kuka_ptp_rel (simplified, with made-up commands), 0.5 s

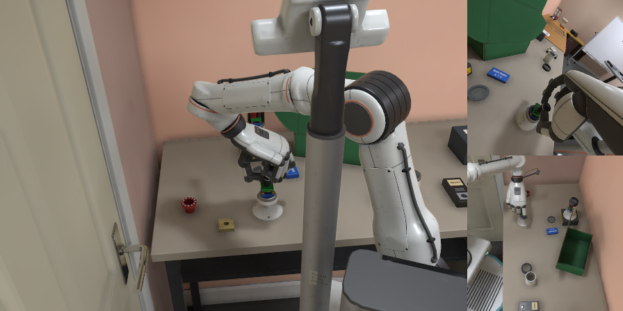R joints -68 14 98 -65 120 101, 321 368 105, 1 0 -100, 35 -94 0, 6, tips 23 46 153, 33 82 157, 9 64 89, -15 61 79, -31 60 72. Torso joints 435. Base. Camera -612 58 854, 76 33 -56, 36 -93 -5

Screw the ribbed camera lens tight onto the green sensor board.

PTP_REL {A1 10.09, A2 9.00, A3 -12.60, A4 9.83, A5 19.24, A6 23.44}
GRIP(0.0)
SET_thumb({thumb_x 1.5, thumb_y -0.5, thumb_z 1.7})
